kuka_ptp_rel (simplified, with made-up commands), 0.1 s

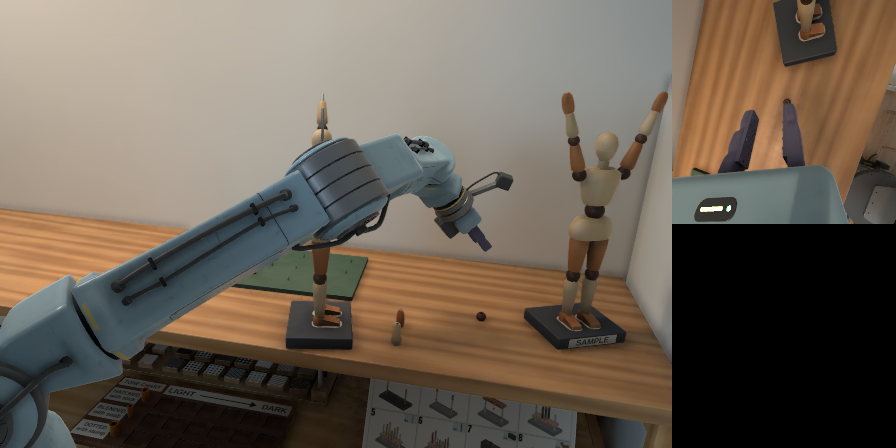R joints 54 64 56 58 -106 68 -127, 676 -473 170, 30 -58 -76, -90 -43 -3, 30. Torso joints 468. Camera -297 -430 541, 91 22 -34, 24 -97 2

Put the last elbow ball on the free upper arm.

PTP_REL {A1 -0.69, A2 2.21, A3 -1.00, A4 -1.61, A5 1.07, A6 -0.84, A7 -1.51}
